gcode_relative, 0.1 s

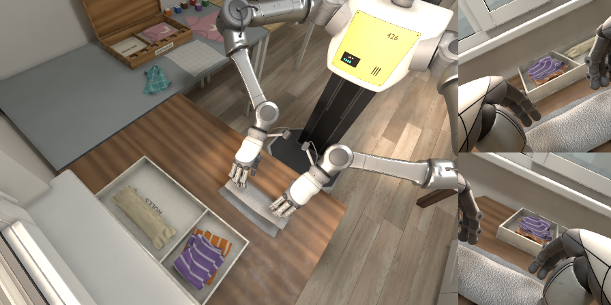R 728 -73 70, 17 23 -96, 98 0 17, 51, tips 13 17 134, 25 84 135, 7 84 135, -11 85 131. L 727 55 70, 16 -22 -96, -99 0 -17, 51, tips 13 -17 134, 25 -84 136, 6 -85 135, -12 -85 132. Base. Camera 1078 76 774, -46 -32 -83, -64 77 6

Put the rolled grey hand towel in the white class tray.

T1 G91 G1 X0.1 Y0.2 Z-1.1 A0.0 B0.0 C0.0 S52.6
T1 M100 (index) 0.0 2.4 0.0
T1 M100 (middle) 0.1 1.5 0.0
T2 G91 G1 X0.5 Y0.3 Z-1.0 A-0.3 B-0.3 C0.0 S52.1
